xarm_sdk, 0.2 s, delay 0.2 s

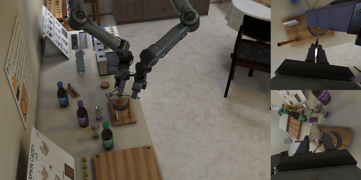R 446 81 131, 78 -3 -62, -50 -64 -59, 47. L 440 171 107, 0 -26 -96, -100 1 0, 11. Base. Camera 1778 505 1251, -76 -19 -62, -22 98 -3
right.set_servo_cartesian([445.8, 80.8, 130.7, -136.7, -30.9, -63.9])
right.set_gripper_position(424)
left.set_servo_cartesian([439.8, 170.9, 106.7, -179.8, -15.3, -90.7])
left.set_gripper_position(104)
base.move(0.0, 0.0, 0.0)

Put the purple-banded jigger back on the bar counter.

right.set_servo_cartesian([445.3, 81.0, 130.4, -135.5, -32.7, -64.5])
right.set_gripper_position(273)
left.set_servo_cartesian([439.8, 170.9, 106.9, -179.8, -15.3, -90.7])
left.set_gripper_position(0)
